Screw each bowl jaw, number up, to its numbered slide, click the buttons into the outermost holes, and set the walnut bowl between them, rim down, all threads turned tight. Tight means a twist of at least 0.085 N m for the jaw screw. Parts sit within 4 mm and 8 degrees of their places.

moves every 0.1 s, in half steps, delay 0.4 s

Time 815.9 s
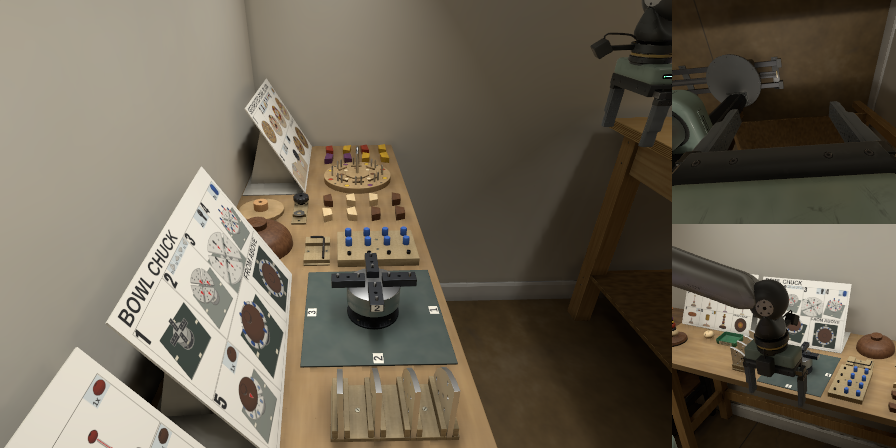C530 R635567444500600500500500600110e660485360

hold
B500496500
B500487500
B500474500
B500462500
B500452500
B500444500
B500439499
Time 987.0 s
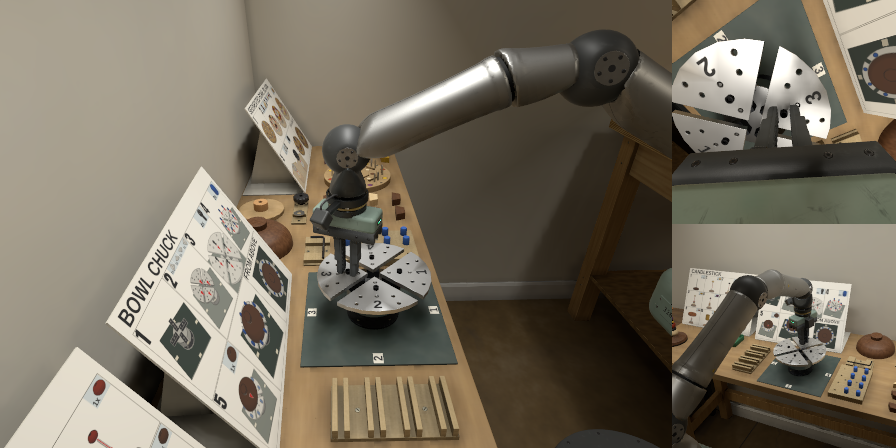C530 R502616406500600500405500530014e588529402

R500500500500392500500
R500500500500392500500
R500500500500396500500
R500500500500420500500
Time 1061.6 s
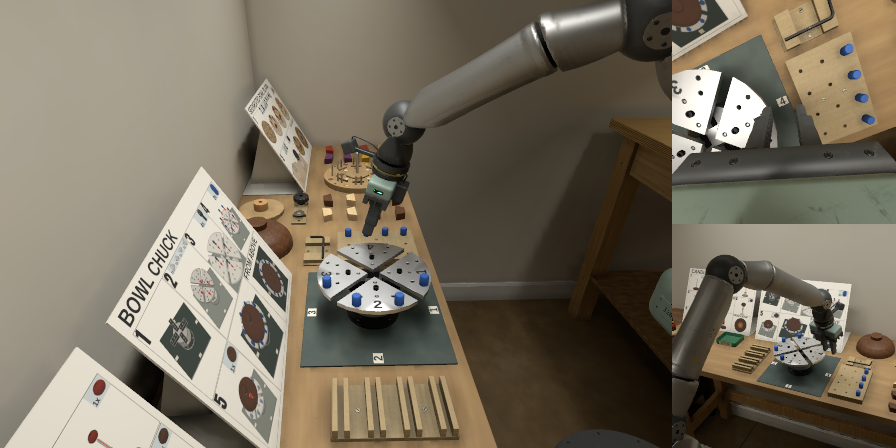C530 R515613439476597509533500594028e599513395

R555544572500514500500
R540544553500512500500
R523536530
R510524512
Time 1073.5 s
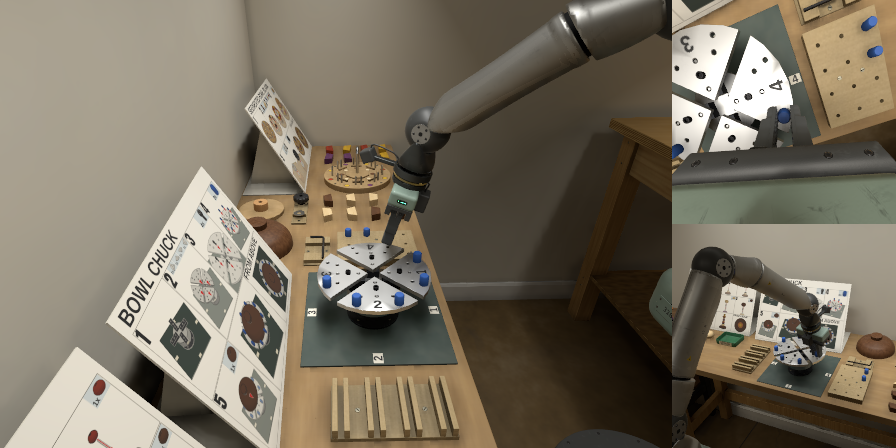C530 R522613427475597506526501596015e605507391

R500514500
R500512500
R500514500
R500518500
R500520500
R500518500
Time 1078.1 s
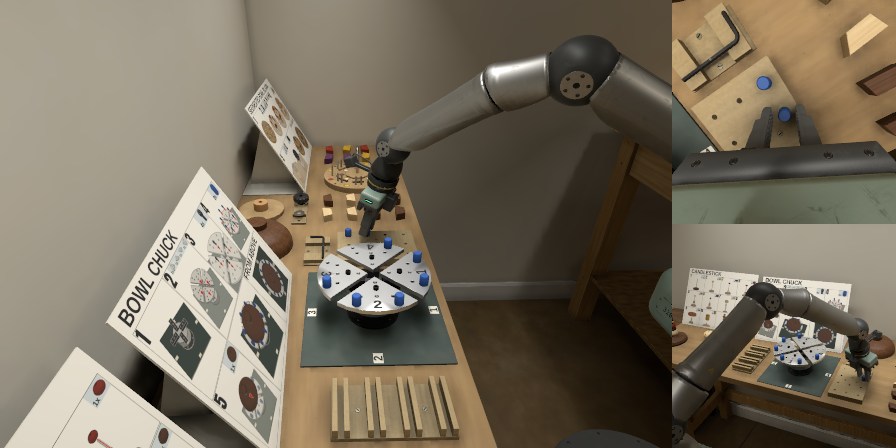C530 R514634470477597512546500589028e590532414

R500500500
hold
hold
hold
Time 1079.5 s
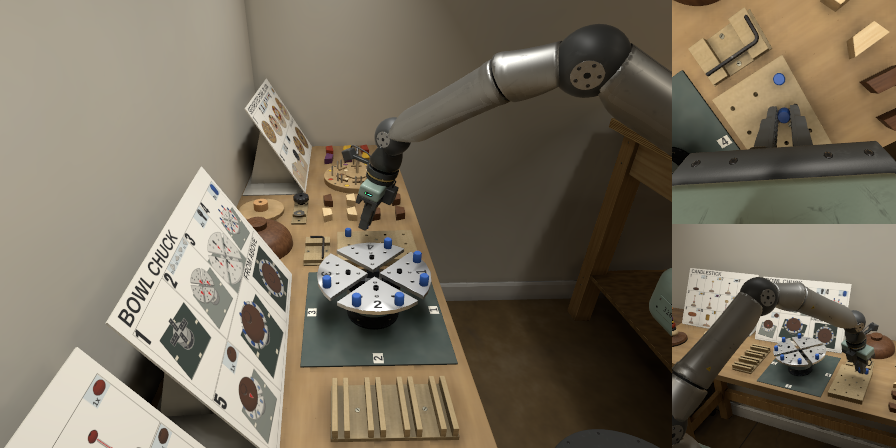C530 R513626464476597511542501591015e591528412

R476462403498486498500
R483482422500488500500
R489500445500492500500
R493512470500496500500
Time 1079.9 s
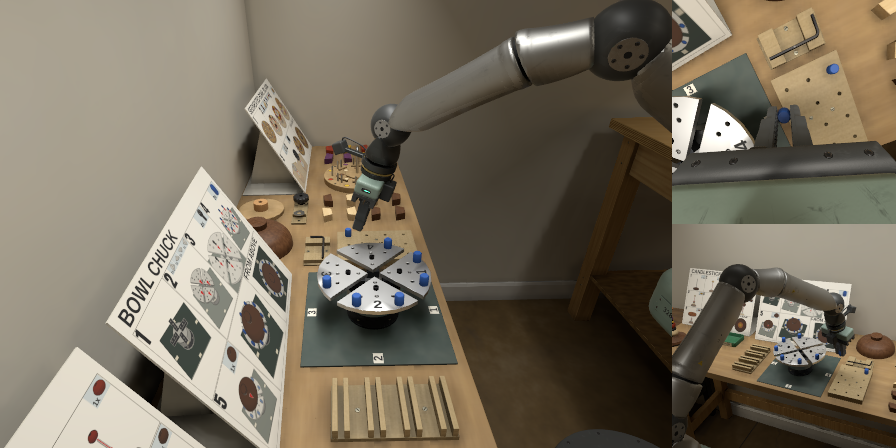C530 R508614443475596508532500595015e594520400

R496514489
R500508498500498500500
R500502500
hold
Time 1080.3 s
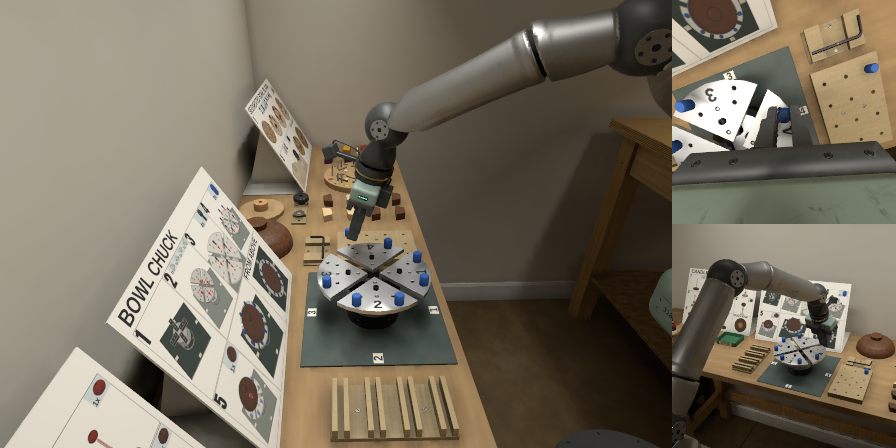C530 R505611428475597506525500597015e596517392

hold
hold
R500506502
R500512502502500502500
R500514500
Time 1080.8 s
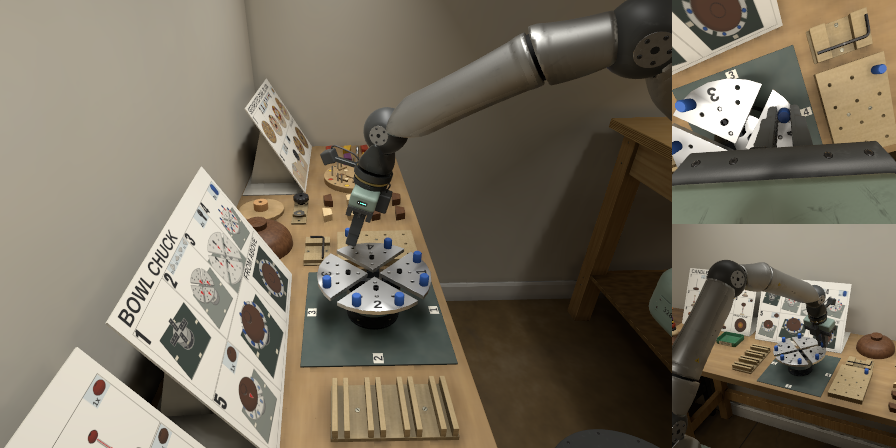C530 R504613427475597506523500597015e595518392

R500512500500500500500
R500516500
R500520500
R500520500
R500518500
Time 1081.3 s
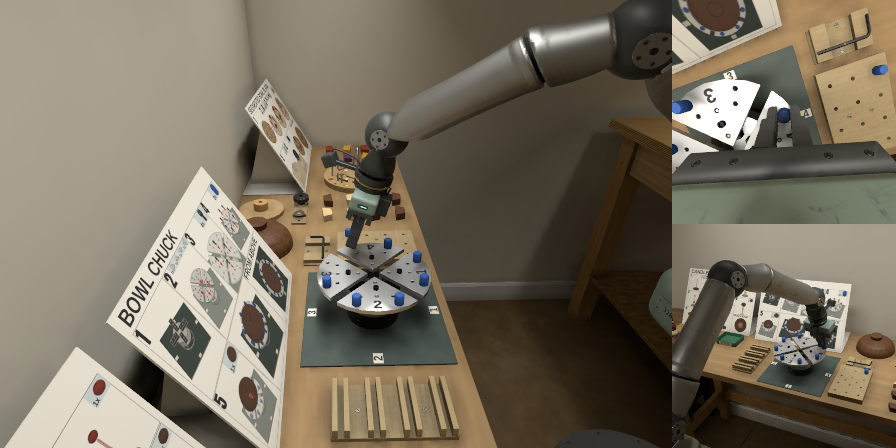C530 R504614427474596507523500597015e595518392

R500518500
hold
hold
R500508500
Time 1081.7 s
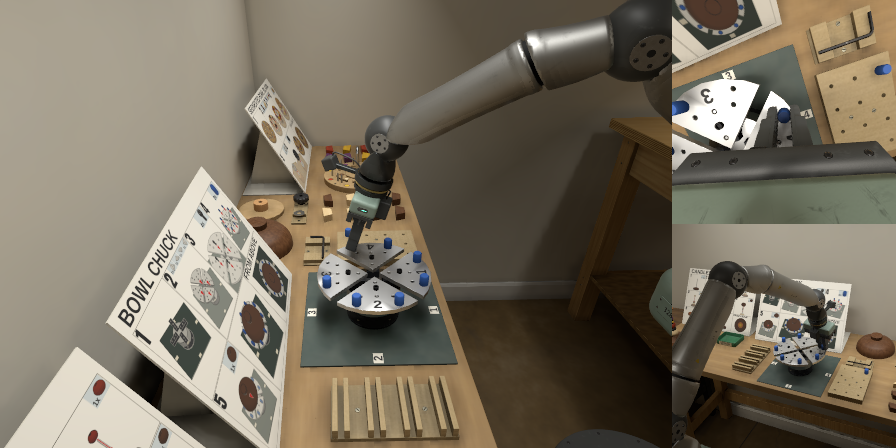C530 R504616427474596506523500597015e594519392

R500500500
R500498500
hold
hold
R500498500500500500513
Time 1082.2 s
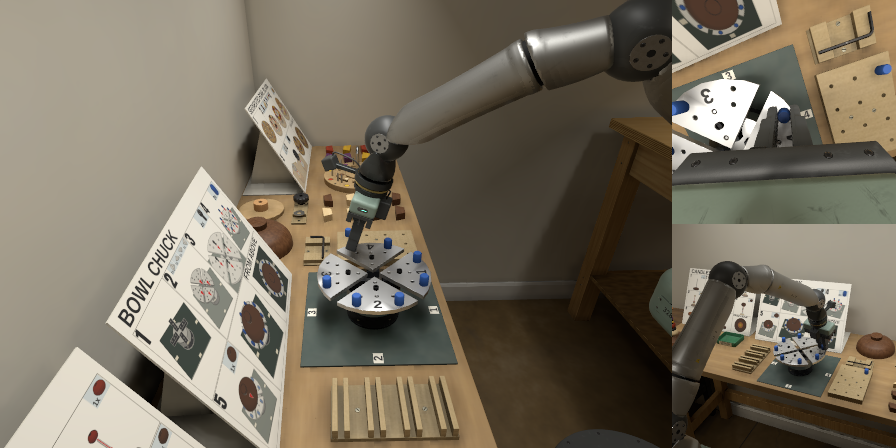C530 R504616427474596506523500597015e594519392

hold
hold
hold
R500496500
R502488500
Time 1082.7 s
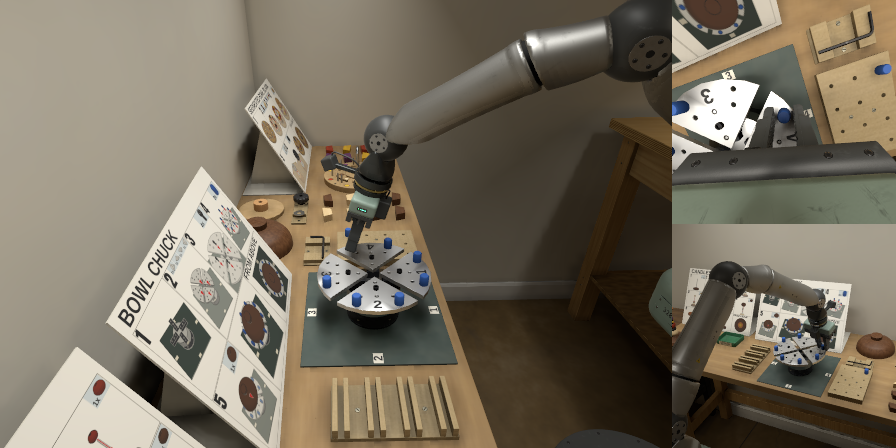C530 R504616427474596506523500597028e594519392

R501472504
R498454512500502500500
R496460538500506500500
R494486574500512500500
R492516598500514500500
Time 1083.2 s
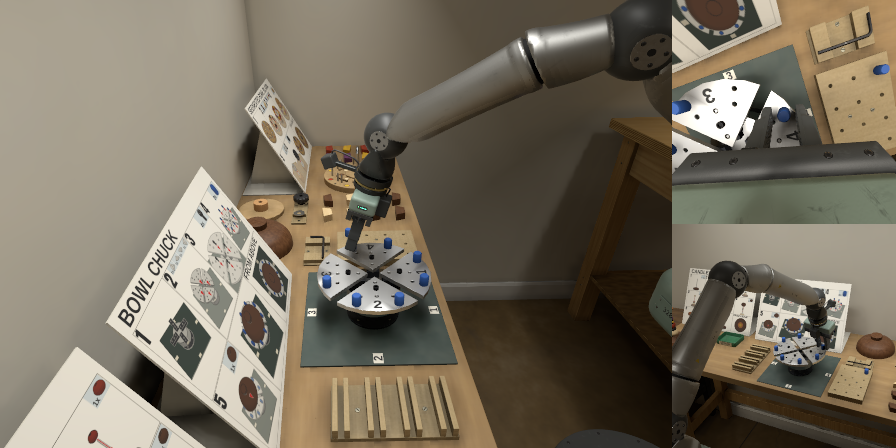C530 R504614427474596506523500597028e595518392

R494536605500514498500
R498548605500514500500
R501556602500512500500
R503562590500512500500
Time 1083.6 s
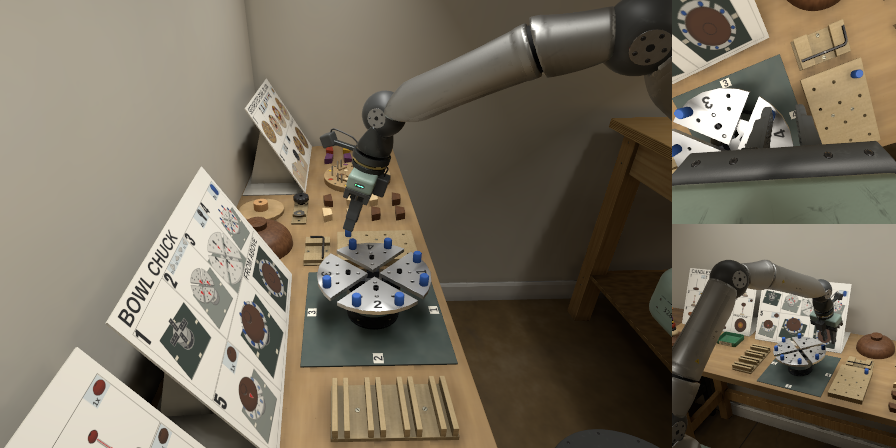C530 R504607436475596507528500596028e595518396

R502564569502512502500
R503554545502508502500
R500538522
R499522506500502500500
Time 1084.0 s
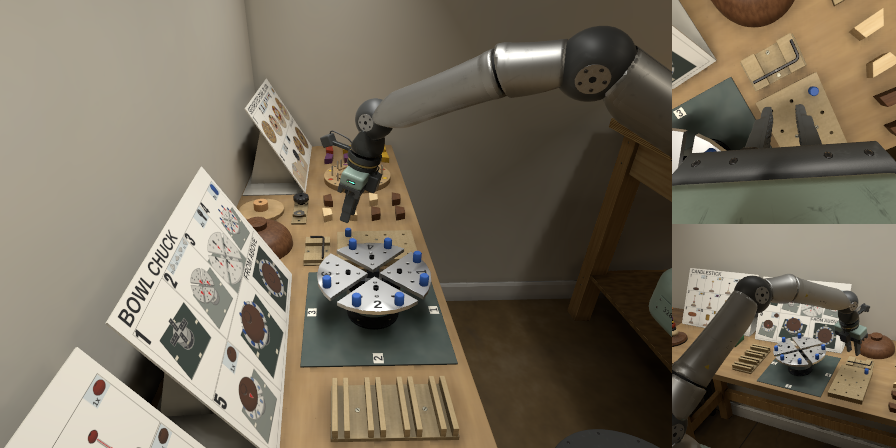C530 R503617459477597510538500593028e589530409

R500508500
hold
hold
hold
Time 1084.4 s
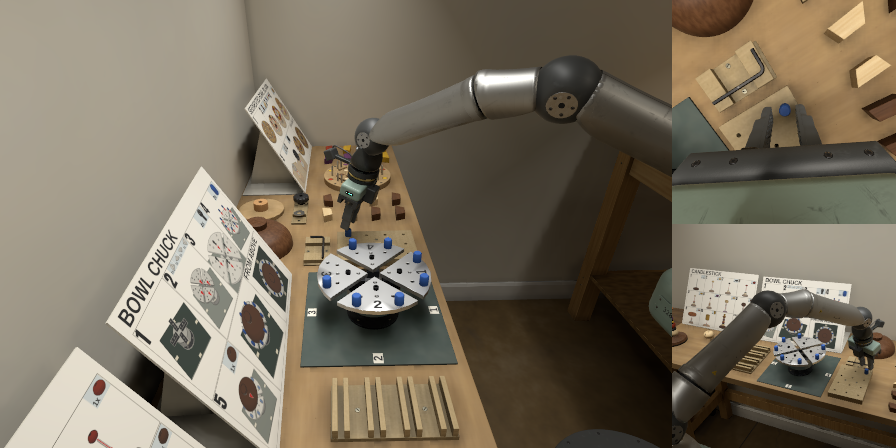C530 R503629470477597511543500590028e586540416

hold
R500512500
R500524500
R500524502
R500516502
R500508500
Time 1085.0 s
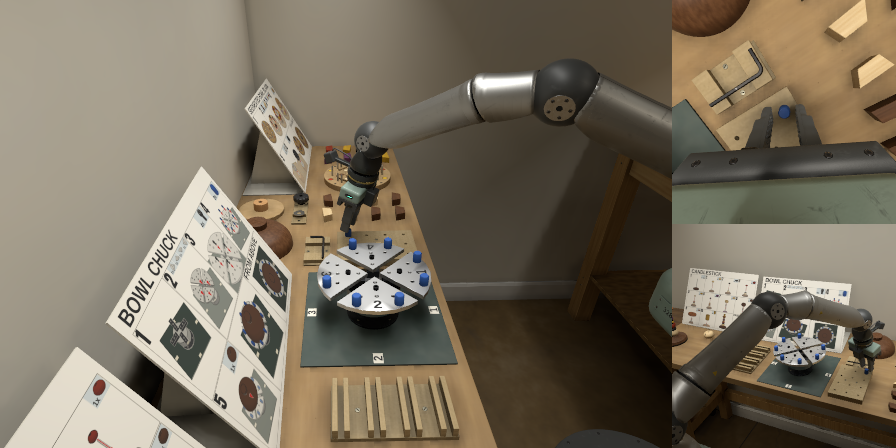C530 R503630470477597512544500590028e586540416

hold
hold
R500500500500500500472
hold
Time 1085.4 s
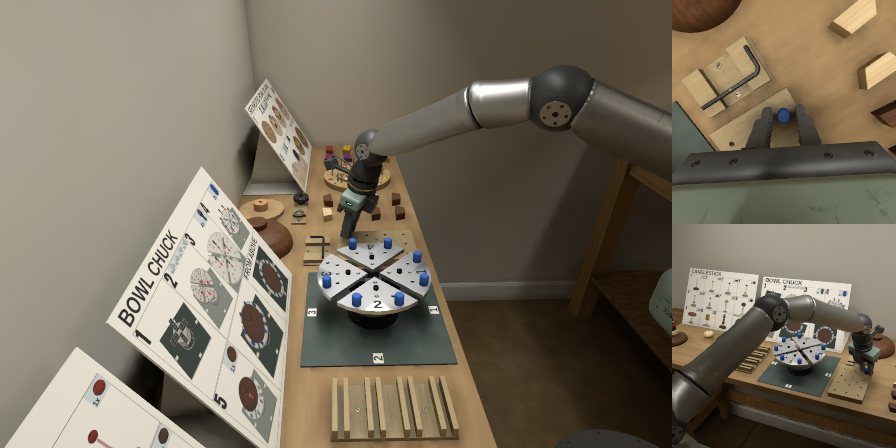C530 R503635470477597512544500590028e585543416

hold
hold
hold
hold
R500492500
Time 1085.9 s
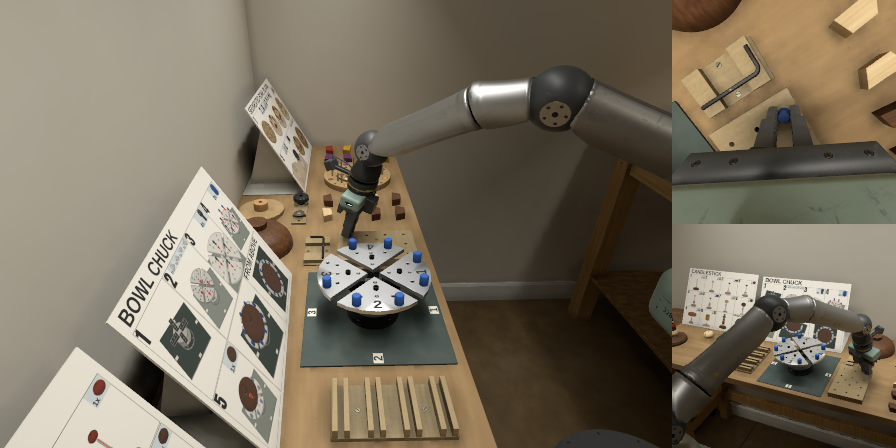C530 R503635470477597512544500590015e585543416

R501478496500498500500e502488490
R496452475500494500500
R490432450500488500500
R485428418500484500500
R479436395498484500500
R475444382498484500500
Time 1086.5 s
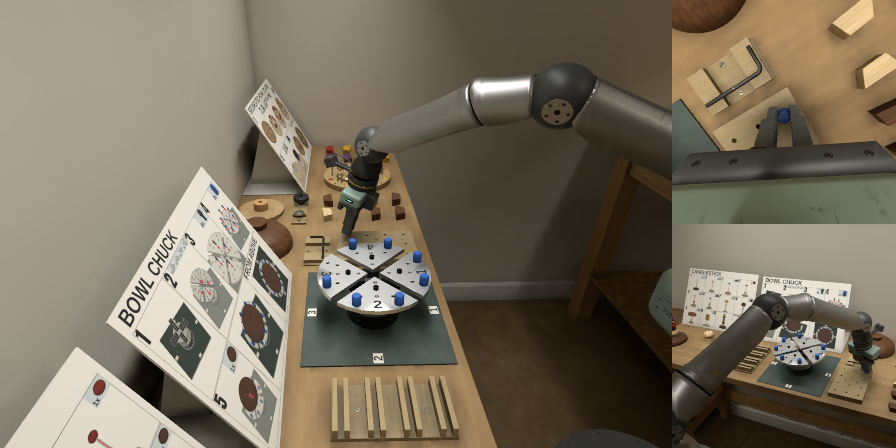C530 R503631469477597511543500590015e585541415

R476454380500484500500
R474466376500484500500
R472474378498484500500
R477492399500486498500
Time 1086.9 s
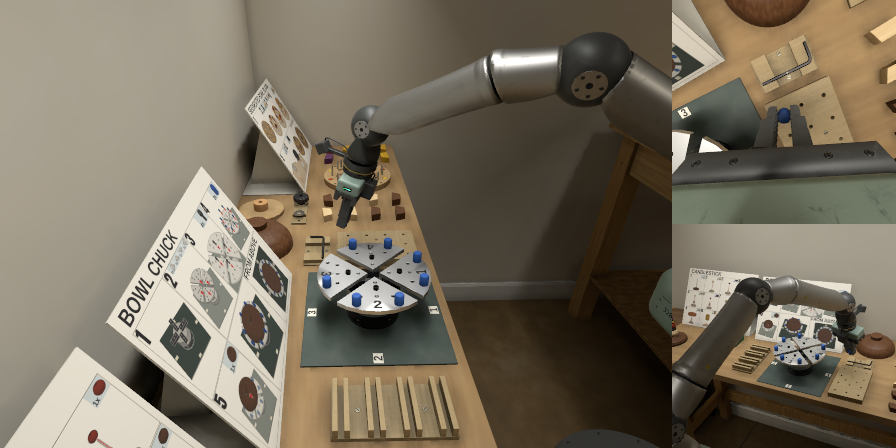C530 R499616450475596508532500595015e588530406

R483510422500490500500
R490520454500492500500
R497518483
R498510498
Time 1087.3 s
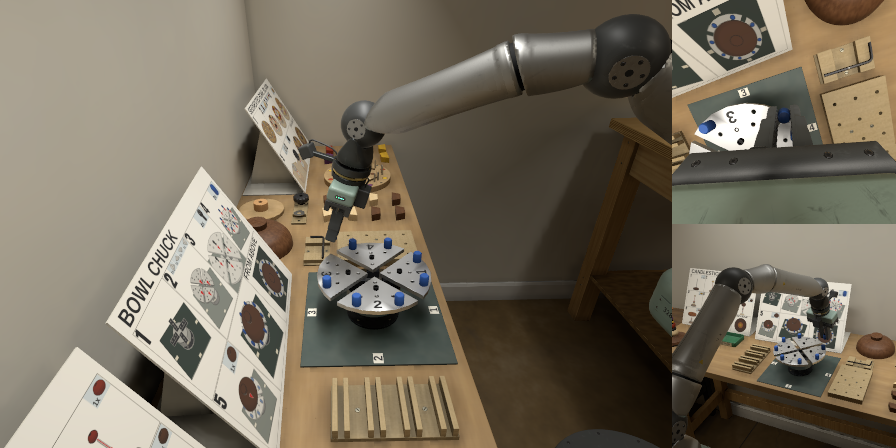C530 R494609423474597505520501598015e590524393

hold
R500500500
hold
hold
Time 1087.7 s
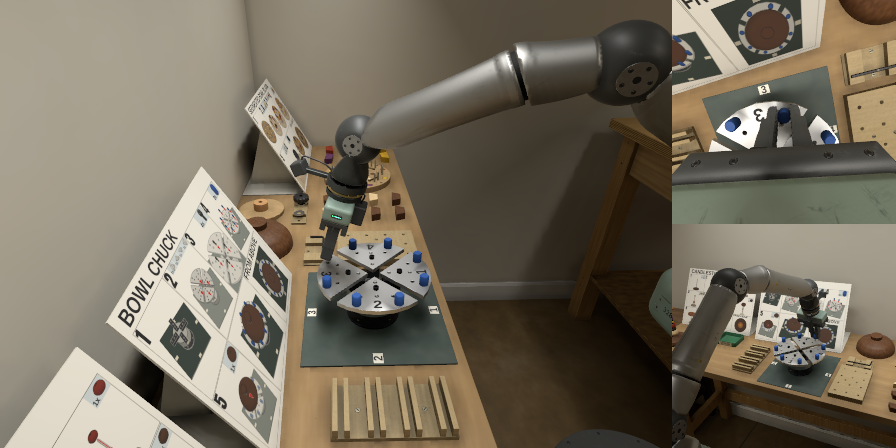C530 R492613415475597504516500599015e589525388

hold
R498504500
R498510500
R498512500
R500512500
R500516500
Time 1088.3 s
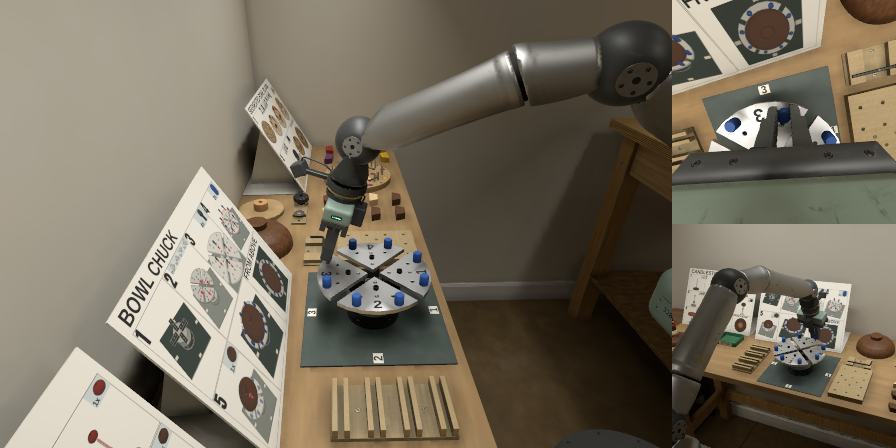C530 R492613415474597504516500599015e589525388

R500520500
R500520500500500500500
R500520500
hold
